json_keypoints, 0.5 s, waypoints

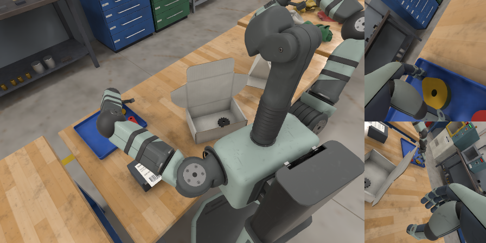R 438 -307 364, -1 0 -100, 50 86 0, 44, tips 12 12 105, 18 68 105, 3 68 105, -11 68 102. L 680 320 18, 0 -1 -100, -100 0 0, 80, tips 12 7 104, 20 -86 105, 6 -86 105, -8 -34 55. Base. Camera -174 327 814, 60 -25 -76, -45 -89 -7
{"right": {"points": [439.0, -307.1, 483.9, 422.3, -334.6, 364.0, 454.5, -279.5, 363.8], "thumb": [12.3, 11.6, 104.7], "index": [17.9, 67.9, 105.0], "middle": [3.2, 68.0, 104.8], "ring": [-10.7, 68.2, 101.7]}, "left": {"points": [679.5, 320.4, 137.6, 629.9, 319.6, 17.4, 730.1, 319.9, 17.9], "thumb": [12.5, 6.9, 104.1], "index": [19.9, -85.7, 105.1], "middle": [5.7, -86.2, 105.5], "ring": [-8.2, -34.1, 54.9]}, "base": [0.0, 0.0, 0.000]}

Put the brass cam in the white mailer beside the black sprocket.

{"right": {"points": [439.2, -307.1, 483.8, 422.3, -334.8, 363.9, 454.6, -279.3, 363.7], "thumb": [12.4, 11.3, 104.7], "index": [17.9, 68.1, 105.0], "middle": [3.3, 68.1, 104.8], "ring": [-10.7, 67.5, 101.8]}, "left": {"points": [678.8, 317.7, 138.0, 640.8, 316.8, 17.8, 718.0, 317.1, 18.2], "thumb": [12.6, -6.9, 104.3], "index": [19.8, -73.0, 105.3], "middle": [5.7, -74.6, 105.5], "ring": [-8.2, -34.1, 54.4]}, "base": [-0.1, 0.0, 0.000]}
